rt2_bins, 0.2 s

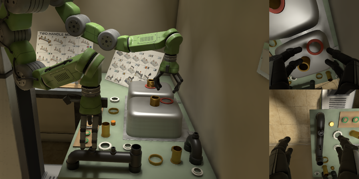R 309 -336 178, 0 0 -100, 0 100 0, 126, tips 18 -74 147, 18 74 147, -18 74 147, -18 -74 147. L 628 60 193, 1 0 -100, 92 -39 1, 64, tips 18 40 141, 18 -40 141, -18 -40 141, -18 40 141. Base. Camera 421 -1030 637, 4 92 -38, 100 -2 5

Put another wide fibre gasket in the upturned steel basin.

0 128 128 128 128 128 128 0 128 128 128 128 128 128 128 128 128 128 128 128 128 128 128 128 128 128 124 128 128 128 128 128 128 128 128 128 128 128 128 127 128 128
